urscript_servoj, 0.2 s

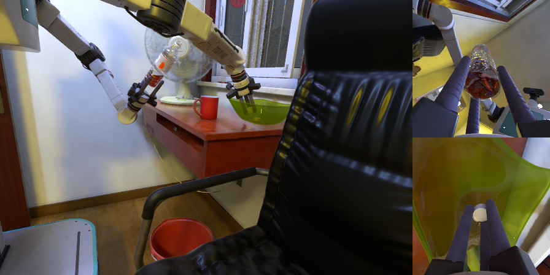R joints 77 9 90 40 49 59 -120, 904 -75 825, 52 5 -85, 48 80 35, 30. L joints 53 47 70 95 95 -109 131, 515 110 940, 39 -54 75, -19 75 63, 59. Torso joints 742. Camera 266 -842 947, 46 85 -26, 88 -47 6
servoj([1.3366, 0.1524, 1.5794, 0.7013, 0.8558, 1.0367, -2.1023]) # right
rq_move(190) # right
servoj([0.9251, 0.8252, 1.2281, 1.6643, 1.6639, -1.8971, 2.2925]) # left
rq_move(125) # left
set_torso([0.742])

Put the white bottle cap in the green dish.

servoj([1.3214, 0.1396, 1.5738, 0.6815, 0.8493, 1.0132, -2.0914]) # right
rq_move(157) # right
rq_move(138) # left
